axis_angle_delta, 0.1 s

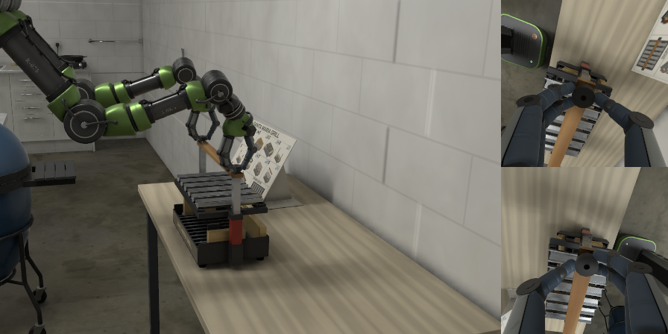R 706 -268 310, 0 0 -100, -96 -29 0, 25, tips 0 -20 144, 12 21 146, -12 23 146. L 704 126 310, 0 0 -100, 97 25 0, 25, tips 0 21 144, 12 -22 146, -12 -20 146. Base. Camera 249 -1731 728, 31 91 -26, 95 -31 2

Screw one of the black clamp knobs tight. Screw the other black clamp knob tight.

right position: 0.0 0.2 0.1; rotation: 0.00 0.00 1.00 23.3; gripper: 2.7; thumb: 0.0 -0.2 0.0; index: 0.0 0.2 0.0; middle: 0.0 0.2 0.0
left position: 0.1 0.2 0.1; rotation: 0.00 0.00 1.00 22.8; gripper: 2.9; thumb: 0.0 0.3 0.0; index: 0.0 -0.3 0.0; middle: 0.0 -0.3 0.0
base: 0.0 0.0 0.0
